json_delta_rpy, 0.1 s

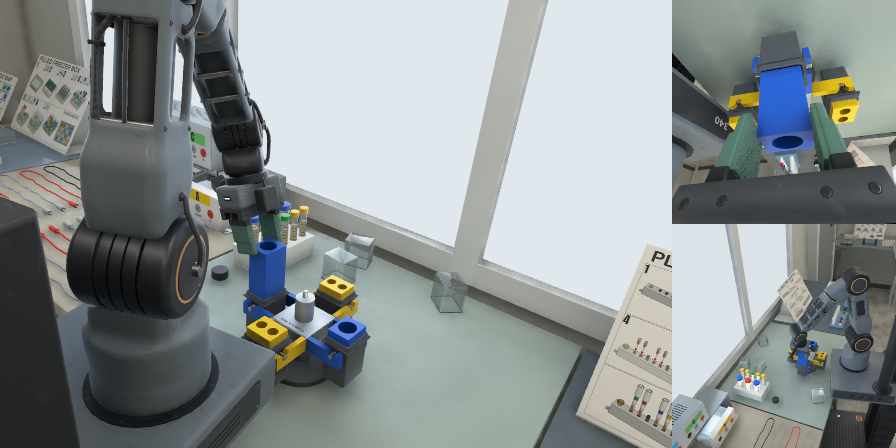R 339 31 198, -6 -29 -96, 98 -20 0, 48. Base. Camera -281 -369 591, 83 35 -43, 43 -90 9

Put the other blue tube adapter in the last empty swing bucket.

{"arm": {"position": {"x": -0.1, "y": 0.4, "z": -10.9}, "grip": 0.40}}
